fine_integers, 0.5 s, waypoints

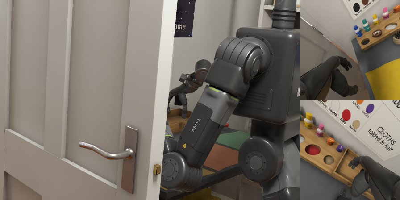R 517 -307 91, 1 0 -100, 99 -12 1, 72, tips 15 3 124, 24 91 126, 6 90 126, -10 40 66, -21 39 59. L 418 220 101, 0 0 -100, -100 -7 0, 57, tips 15 -11 124, 24 -83 125, 6 -83 126, -10 -40 66, -21 -39 60. Base. Camera -520 1343 537, 57 -80 -20, -80 -59 8
51692,-30701,9134,23383,20812,132,7230,1502,308,12448,2368,9056,12551,637,9021,12569,-958,3987,6602,-2114,3941,5929,41767,22047,10124,-23002,21397,-8,5688,1518,-1084,12449,2373,-8275,12539,642,-8270,12554,-967,-4000,6637,-2131,-3881,5991,0,0,0

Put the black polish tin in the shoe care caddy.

44997,-34039,5411,23800,20470,-18,7238,1508,311,12450,2364,9074,12550,633,9038,12571,-962,3979,6603,-2093,3943,5935,41684,22014,10178,-22991,21382,-12,5688,1539,-1085,12447,2370,-8204,12539,635,-8316,12506,-968,-3999,6643,-2146,-3887,5960,12,3,-4
